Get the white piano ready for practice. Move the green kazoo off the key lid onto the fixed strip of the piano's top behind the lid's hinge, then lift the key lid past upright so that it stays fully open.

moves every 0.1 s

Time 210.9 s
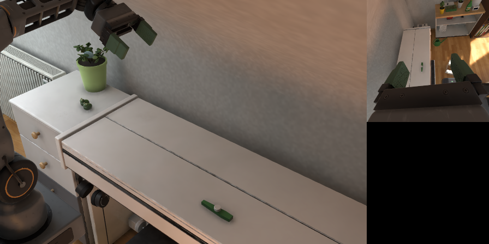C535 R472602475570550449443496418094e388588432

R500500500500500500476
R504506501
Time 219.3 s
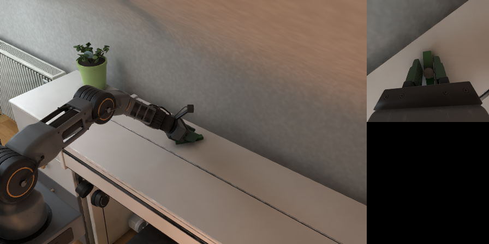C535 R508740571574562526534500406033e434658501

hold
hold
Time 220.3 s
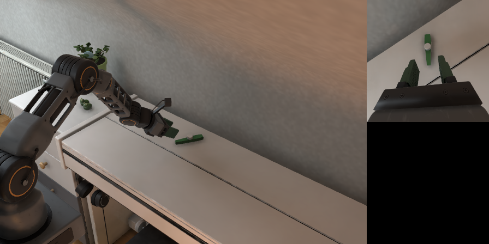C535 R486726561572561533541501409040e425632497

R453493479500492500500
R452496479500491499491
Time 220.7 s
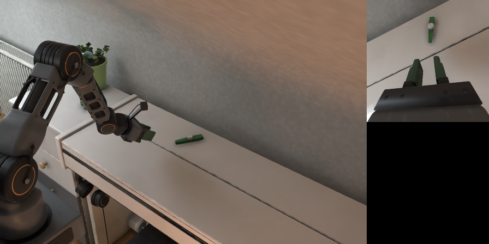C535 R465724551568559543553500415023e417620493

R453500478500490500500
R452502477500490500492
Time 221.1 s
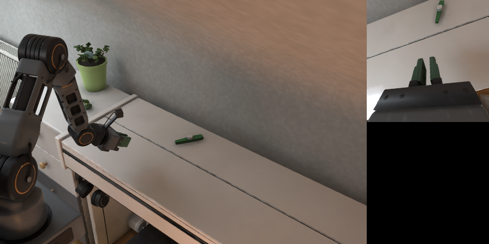C535 R445725541562558553565500424008e408614492

R454510477500491500500
R454513477500491500497
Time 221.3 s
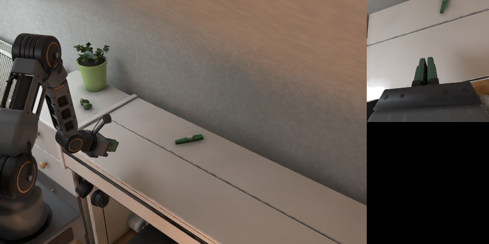C535 R435727536558558557570500428000e404614493

R456518477500492499500
R459524479500494499500
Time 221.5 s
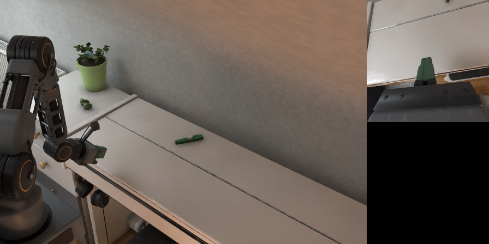C535 R425731531555558560574500432000e399616496

R464530481500495500500
R473537487
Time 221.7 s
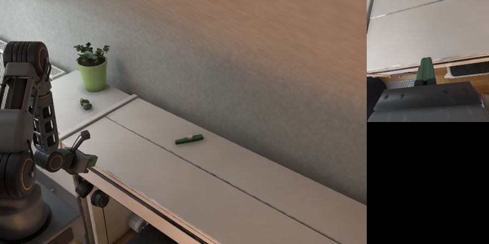C535 R418738528553558562576500435000e393622501

R484540493
R496535501
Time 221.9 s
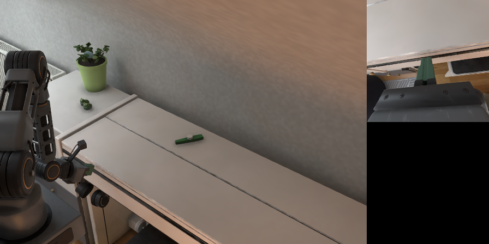C535 R415747527553558562576500435000e389631506

R503526507
R507515509
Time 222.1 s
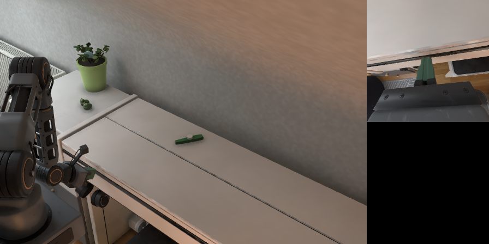C535 R416751528553557562576500435000e390637509

R508507509
R507502507
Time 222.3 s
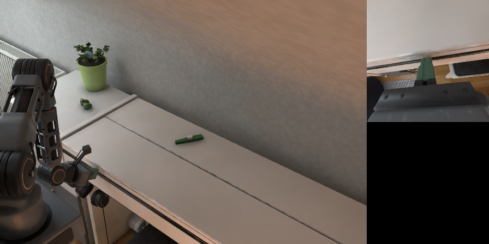C535 R418752531553558562576500435000e392639509

R505500505
R504500505
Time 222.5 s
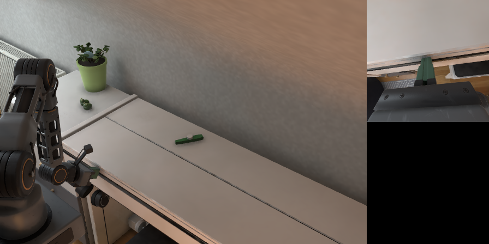C535 R419752531553558562576500435000e393639509

R505500506
R506500508501500500500
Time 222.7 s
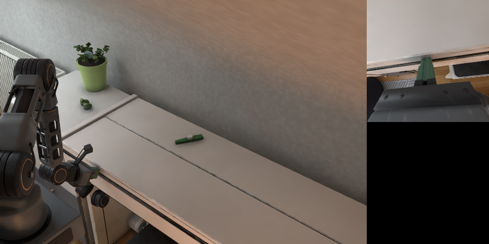C535 R419752531553558562576500435000e393639509

R507500510
hold
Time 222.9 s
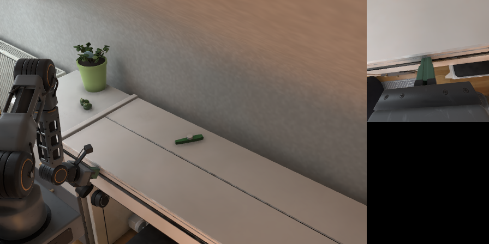C535 R419752531553558562576500435000e394639509

R508500510
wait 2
R509500512
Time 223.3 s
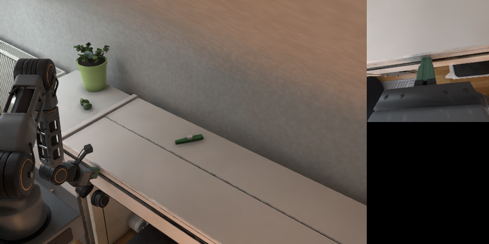C535 R419752531553558562577500436000e394639509

R510499513
R511495513
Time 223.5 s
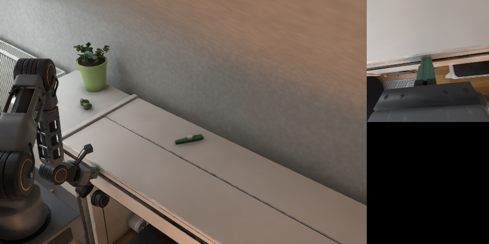C535 R419752531552559562577499436000e394639509

R511490513
R511483513
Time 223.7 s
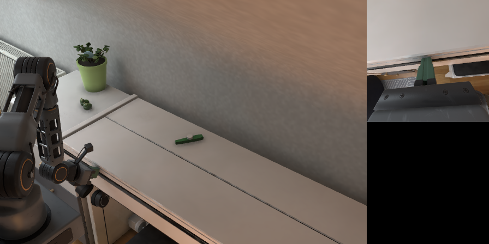C535 R419751531552560561577499436000e394637509

R511477514
R512473514
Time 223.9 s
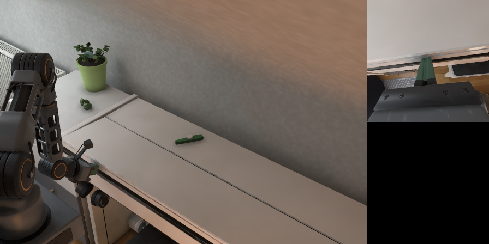C535 R419747531552560561577499436000e394633507

R513469516
R515466518
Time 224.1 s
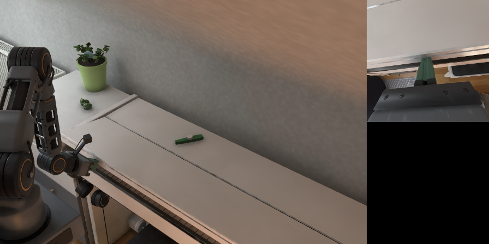C535 R419741531552560561577499436000e394628504

R516464520
R518463522
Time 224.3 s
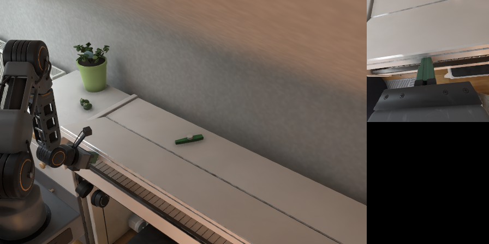C535 R420734532552560561577499436000e395621500

R521462525
R523462527
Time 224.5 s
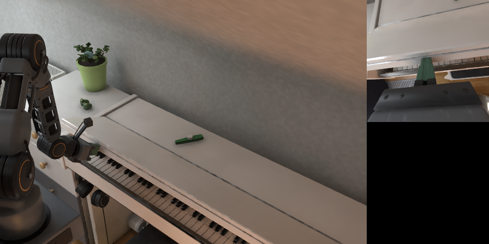C535 R422725535552559562577499436000e396614494

R525463529
R526463531502501499500
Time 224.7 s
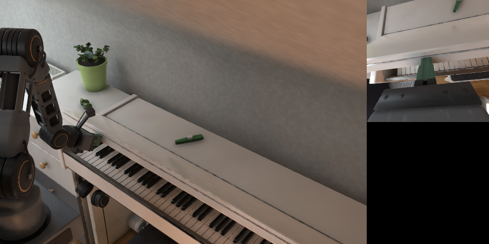C535 R424719537552558562577500436000e397608488

R527464531
R529464533
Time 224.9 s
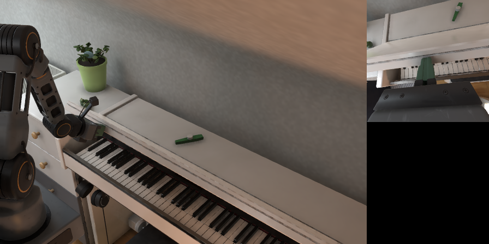C535 R427711541552559562577499436000e397603481

R530467534
R531470535
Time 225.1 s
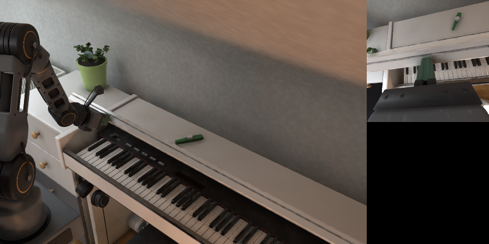C535 R431704546552558562576500436000e398600476

R532473535
R532476535
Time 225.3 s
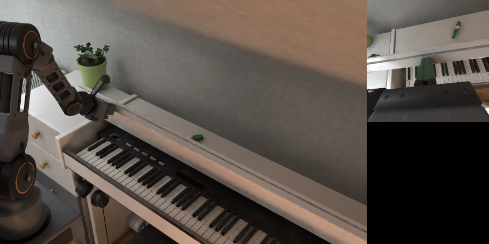C535 R438696554553558562576500436000e400598474

R531480535
R530484533
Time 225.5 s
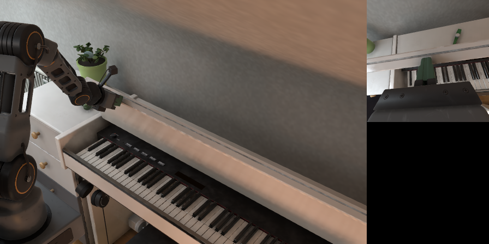C535 R443691560553558562576500435000e401599474

R529487531
R527491529
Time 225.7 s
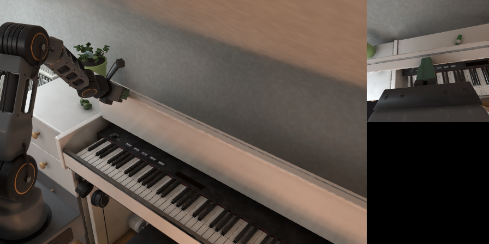C535 R449689567552558563576500436000e403600476

R524495526
R520498520
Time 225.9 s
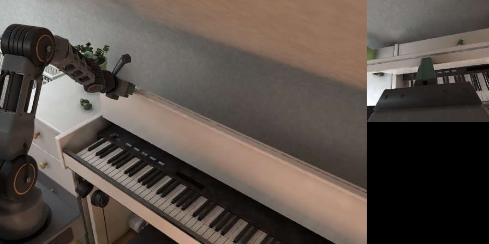C535 R453687572552558563577500436000e406602479

R516499516
R512500512
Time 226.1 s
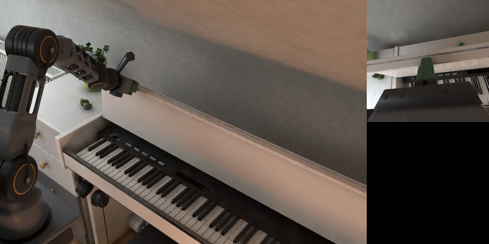C535 R455687575553557563577500436000e407604481

R509501508
R507501506
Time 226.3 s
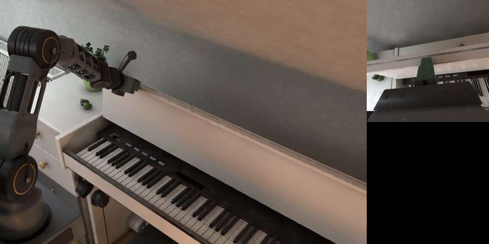C535 R457687576553557563577500436000e408605482

R507501506
R507502506
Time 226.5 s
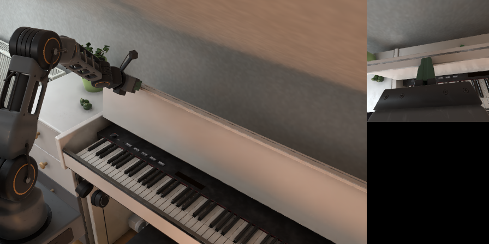C535 R457687577553557563576500436000e408606483

R506502505
R505502503
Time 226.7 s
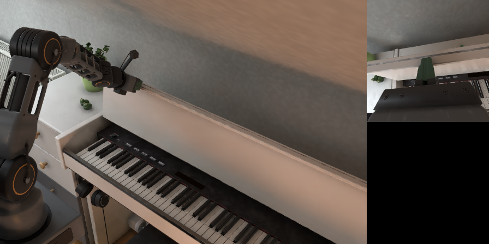C535 R458687577553557563576500436000e408606483

hold
hold
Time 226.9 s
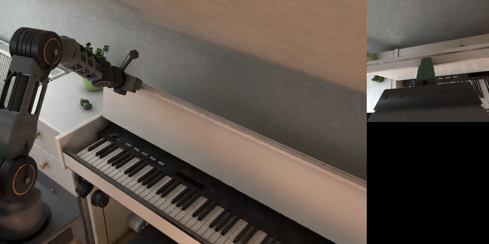C535 R458687577553557563576500436000e408606483

R499500496
R492498488500501500540
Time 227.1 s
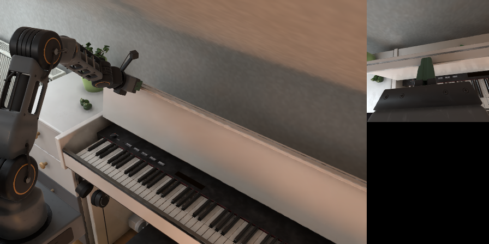C535 R458687576553557562576500435000e408606483

R481495478500500500540
R473493471500500499540
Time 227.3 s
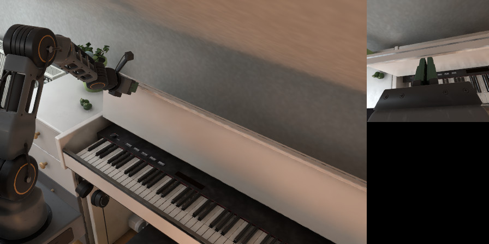C535 R453686571553557563576500435007e406603479

R471494466500500500540
R470495464500500500540
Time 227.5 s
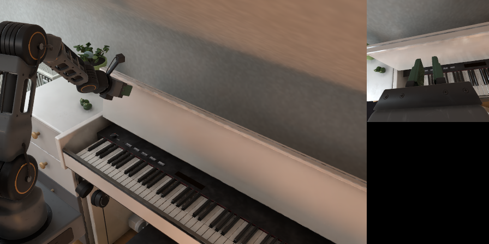C535 R447684563553557563576500435025e403599474

R471495465500500500540
R473496469499500500540
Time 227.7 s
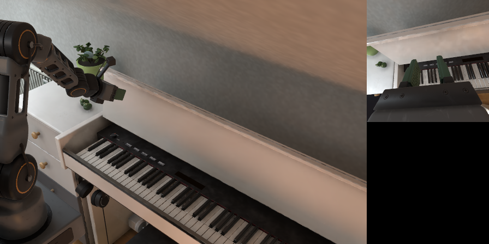C535 R440683556553557563576500435043e399595468

R479498475499500500540
R485499482500500500532
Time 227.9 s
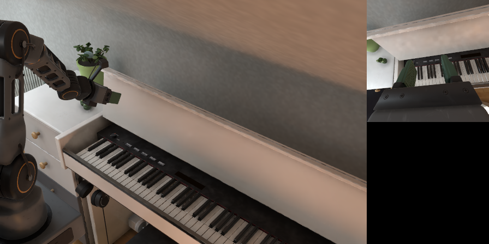C535 R437683552553557563576500435057e397593463

R492500491
R498500497
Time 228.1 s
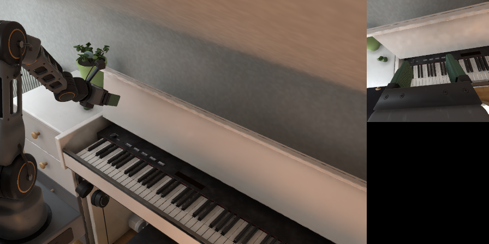C535 R435682550553557563576500435079e396592461

hold
hold
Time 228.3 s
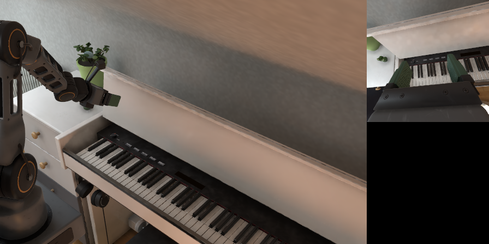C535 R435683550553557563576500435080e396592461

hold
R500500500
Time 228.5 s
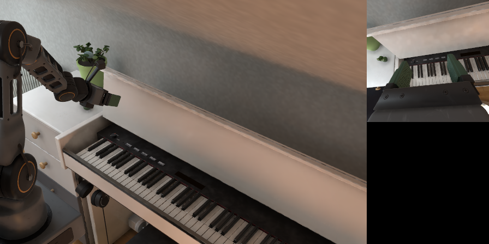C535 R435683550553557563576500435080e396592461

hold
hold
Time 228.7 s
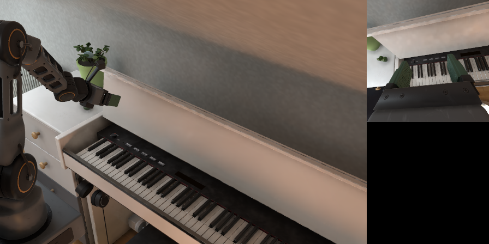C535 R435683550553557563576500435080e396592461

hold
hold
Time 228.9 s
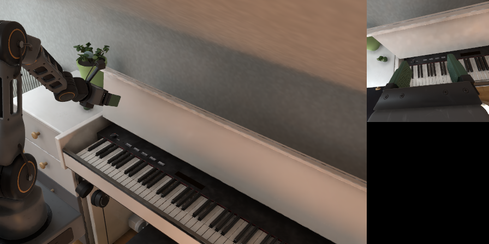C535 R435683550553557563576500435080e396592461

done
